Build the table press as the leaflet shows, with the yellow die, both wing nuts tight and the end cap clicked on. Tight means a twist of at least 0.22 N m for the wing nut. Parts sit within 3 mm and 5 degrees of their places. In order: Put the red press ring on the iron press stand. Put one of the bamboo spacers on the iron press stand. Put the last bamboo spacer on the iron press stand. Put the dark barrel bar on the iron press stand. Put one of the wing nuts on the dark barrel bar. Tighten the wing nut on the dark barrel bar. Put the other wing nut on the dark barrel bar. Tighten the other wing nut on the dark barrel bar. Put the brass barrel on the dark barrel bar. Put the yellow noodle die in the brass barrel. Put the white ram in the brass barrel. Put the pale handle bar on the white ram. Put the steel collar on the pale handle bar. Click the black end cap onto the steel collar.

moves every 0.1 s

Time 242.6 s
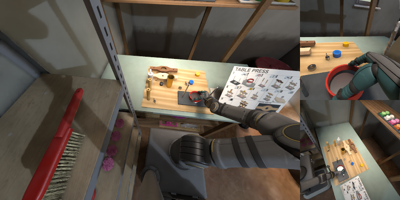C559 R584650349453575547569497573079t512491604i518579607m503587605e586559255

R502497498510500507500
R501498499
hold
Rt501517503m501484500
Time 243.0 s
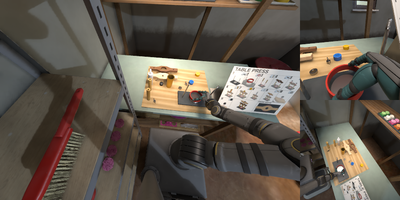C559 R585650349450569552569496573079t512491604i518579607m503587605e592565248

hold
hold
R500505500500500501500
R500510500e505506505
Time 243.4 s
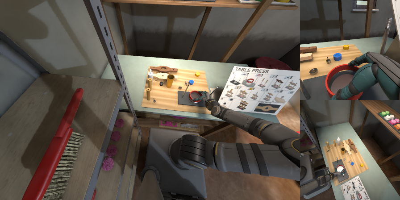C559 R585650348449569552569496573079t513491604i518579607m503587605e592566248

R500514500500500502500e507507507
R500514500e506506508
R499510500e504505506
Re502502503
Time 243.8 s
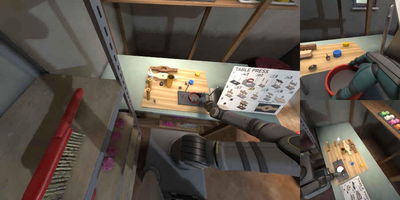C559 R584654348448568552569497573079t513491604i518579607m503587605e594568251

hold
hold
hold
Rt499508502m501492501
Rt500499500i500501500m500500501
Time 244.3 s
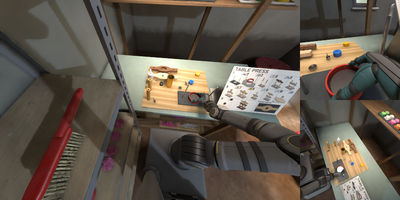C559 R584655348448568552569497573080t513491604i518579607m503587605e594568251

Rm500501500
Rt500499500i500502500m500502500
Rt500499499i500503499m500502499
Rt500498499i500504499m500502499
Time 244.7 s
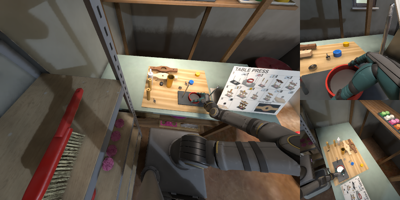C559 R584655348448568552569497573081t513489603i518579607m503590605e594568251

Rt500492496i500515494m500508496
Rt500491496i500520491m500507496
Rt500493497i500518490
Ri500509494
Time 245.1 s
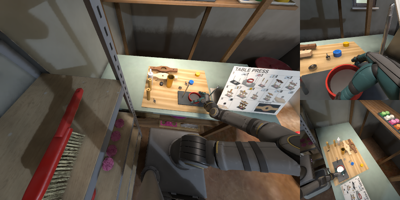C559 R584655348448568552569497573081t513481599i518597600m503597601e594568251

Ri500501498
hold
Rt500501500
hold
hold
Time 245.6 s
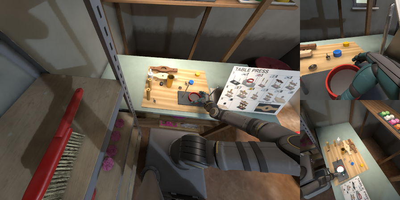C559 R584655348448568552569497573081t513481599i518597599m503597601e594568251

hold
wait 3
R501500501e494491510
Re489485518
R500499501e485481521
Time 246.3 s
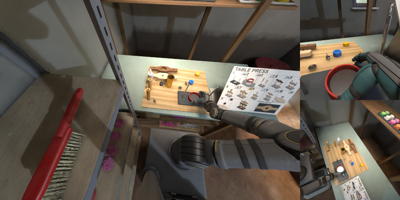C559 R584655348448568552569497573081t513481599i518597599m503597601e593566253

R500491501e484482512
R499481501
R497468501
R493457500
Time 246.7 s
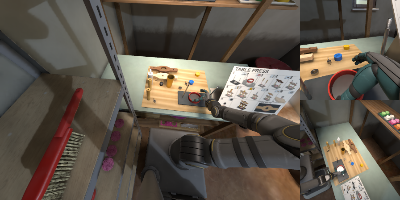C559 R584648349448568552569497573081t513481599i518597599m503597601e587560255

R488446500
R482438500
R478433500
R479428500
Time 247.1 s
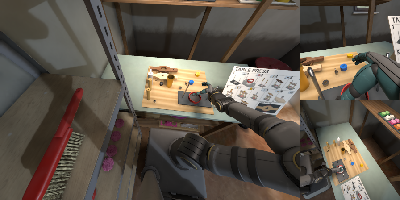C559 R578627349448568551569498573081t513481599i518597599m503597601e577554242

R481425500e519541441
R481425499e519539457
R482434495e513529472
R483448490e506521480
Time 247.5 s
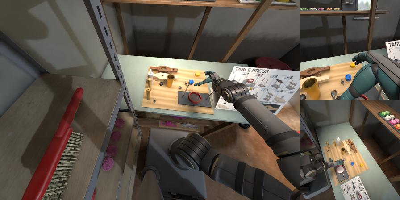C559 R571604348449568552569497572081t513481599i518597599m503597601e582566226

R489468479e502523475
R495488470e498529469
R507511470e498532469
R519528476e500531475
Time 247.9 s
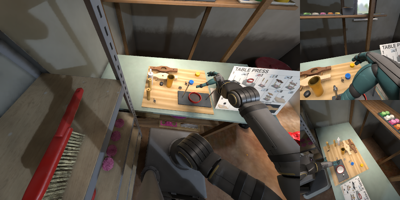C559 R571600339449568552569497572081t513481599i518597599m503597601e581574217

R528541484
R532545488e499517489
R528539492e498509493
R521529494e499506496
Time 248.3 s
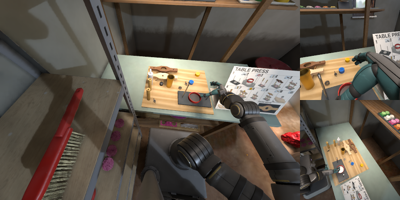C559 R580614334448568552569497573081t513481599i518597599m503597601e581581212

R512517497e500503498
Re500501500
R502503501499500499500
hold
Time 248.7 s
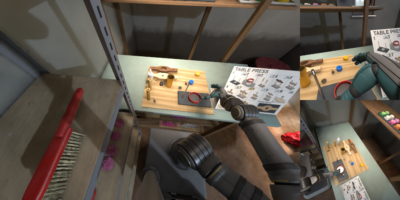C559 R583617334448568552569497573081t513481599i518597599m503597601e581582212

hold
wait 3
R501499502
hold
hold
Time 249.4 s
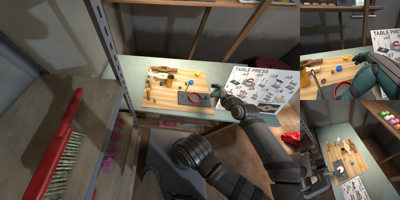C559 R583617334449569551569497573081t513481599i518597599m503597601e582582212

R500500501
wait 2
B499501500
B498503500
B497504499
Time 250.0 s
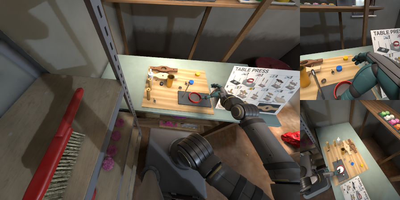C559 R582617334449569551569497573081t513481599i518597599m503597601e581582212

hold
hold
hold
hold
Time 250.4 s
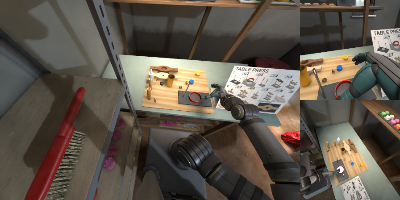C559 R583617334449569551569497573081t513481599i518597599m503597601e582582212

hold
R500501501
R500506501e500506500
R500515501e500515500
R500524501e500523500
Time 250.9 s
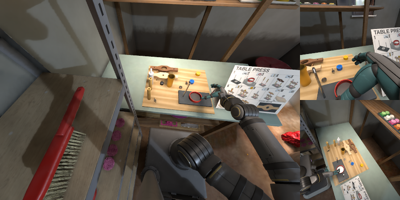C559 R584622333448569551568497573081t513481599i518597599m503597601e583586211

R500531501e500526500
R500532501e500526501
R500530501e500526500
R500528501e500526500
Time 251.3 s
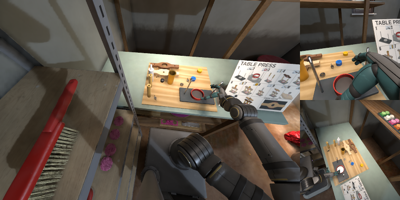C560 R583621332448569551568497573081t513481599i518597599m503597601e583584210

R500524501e500527500
R500517501e500525499
Re500516499
hold
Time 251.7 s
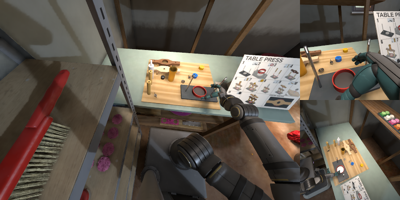C559 R583617335448569551568497573081t513481599i518597599m503597601e582582213

R501500501
hold
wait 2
R497495507500499500500t500506503i500496503m500494503
R493490515500497499500t500511505i500491505m500489504
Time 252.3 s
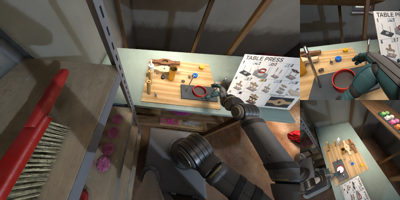C559 R583617334448569551568497573081t513482600i518596600m503596601e583582212

R485482527499493498500t500512505i500489506m500488504
R476476537498488497500t500513503i500488504m500489502
R464473543498483497500t500511501i500490502m500490501
R452474544498479496500i500490500m500488500e530490555
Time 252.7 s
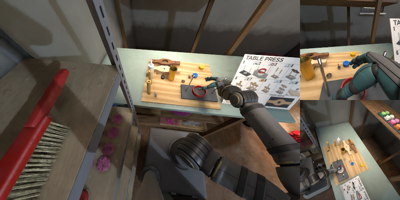C559 R576610344445571544559496581072t513497605i518582606m503582605e590577223

R442481538498476495500t500501500i500489500m500488500e527494557
R434488531498473494500t499504500i500490500m500488500e523497558
R430494524498472494500t500510500i500490500m500495500e517498559
R428497520498471494500t500511500i500496500m500496500e512499561
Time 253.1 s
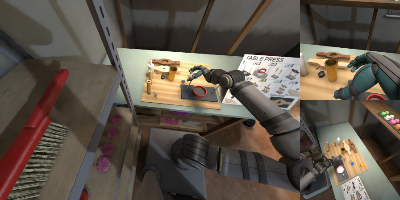C559 R555605355439576524532496595054t513503605i518570606m503569605e598575243

R427500516498471494500t500506500i500500499m500499500e507500563
R426504512497472494500i500497500m500496500e501499563
R427511504497474494500i500498500m500499500e495497556
R430517494498478495500t500502500m500499500e491495546
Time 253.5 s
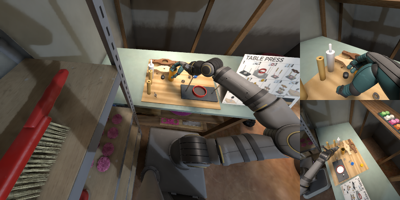C559 R531607359441581501500498600045t513509605i518567605m503566605e599574264

R439523484499483496500t500509499i500495499m500497499
R449526478499488498500t500499500i500499500m501500500
R463524478499492499500t500501500i500501500m500501500
R476518482t500498500
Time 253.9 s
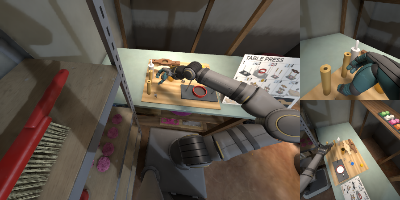C559 R512615352445583491483500599041t513512605i518565605m504566605e596571272

R487511489500498500500
hold
R499501499
hold
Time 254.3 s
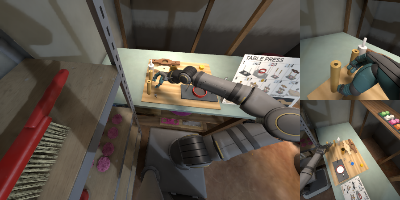C559 R509618349445583490481500598042t513512604i518566605m503567605e594570272

hold
R497504501
R492509501
R486515502500499500500
R483518503
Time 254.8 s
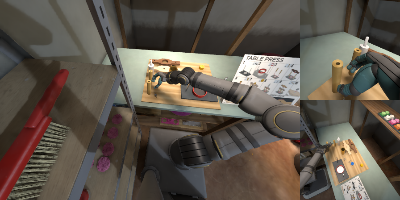C559 R507620350445583489481500598042t513512604i518566605m503567605e593568273

R483518503
R485515502e485490512
R488512502
R491510501
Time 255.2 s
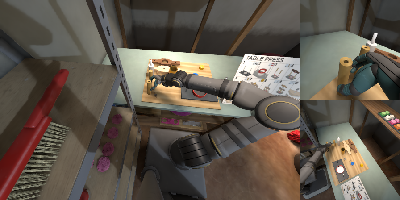C559 R501625350445583489480500598042t513512604i518566605m503567605e588564278

R494506501
hold
hold
hold
Rt500503500i500497500m500497500
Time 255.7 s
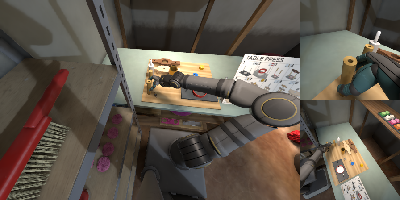C559 R500627351445583489481500598042t513512604i518566605m503567605e586563279

Rt500505500i500495500m500495500
Rt500505500m500495500
Rt500505500i500495500m500495500
Rt500504500i500495500m500495500
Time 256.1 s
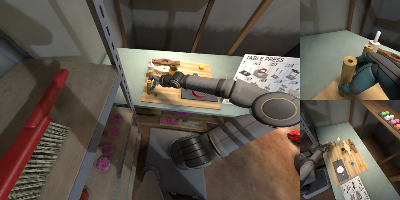C559 R500627351445583489481500598032t513517605i518561605m503561605e586563279

Rt500504500i500495500m500495500
Rt500504500i500495500m500495500
Rt500504500i500495500m500495500
Rt500505500i500495500m500495500
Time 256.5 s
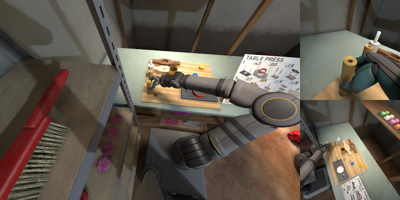C559 R500627351445583489481500598023t513520605i518556605m503556605e586563279

Rt500501500i500499500m500499500
Rt500505499i500498499m500499499
Rt500510497i500496498m500498498
R501499501t501512497i500494498
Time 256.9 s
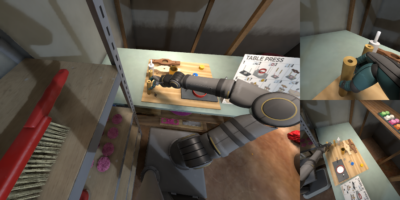C559 R500627351445583489481500598021t513522605i518555605m503555605e586563279

R501493501m500497499
R500484500i500493498m500495499
R501475500
R502469500
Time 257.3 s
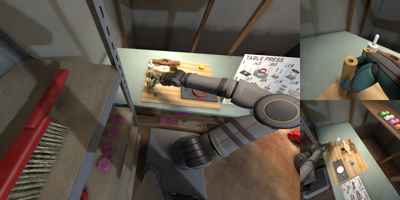C559 R500623351445583489481500598020t513522604i518555605m503555605e587564278

R511465500500503500500
R522462501500505500500e515508481
R535458501500508500500e518510474
R544454501500510500500e518511471
